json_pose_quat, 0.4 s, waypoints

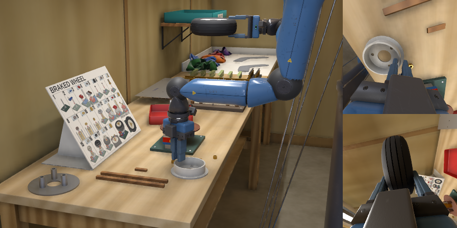R 334 -493 402, 100 5 0, 0 0 -100, 68. L 437 179 40, 0 0 -100, 85 -52 0, 15. Camera 179 1456 556, 21 -94 -28, -98 -21 -1
{"right": {"position": [0.334, -0.493, 0.402], "rotation": [0.512, -0.514, 0.487, -0.487], "gripper": 0.068}, "left": {"position": [0.437, 0.179, 0.040], "rotation": [0.000, -0.872, -0.490, 0.001], "gripper": 0.015}}

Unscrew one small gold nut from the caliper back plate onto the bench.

{"right": {"position": [0.334, -0.492, 0.404], "rotation": [0.518, -0.507, 0.480, -0.494], "gripper": 0.058}, "left": {"position": [0.437, 0.177, 0.076], "rotation": [0.000, -0.951, -0.310, 0.000]}}
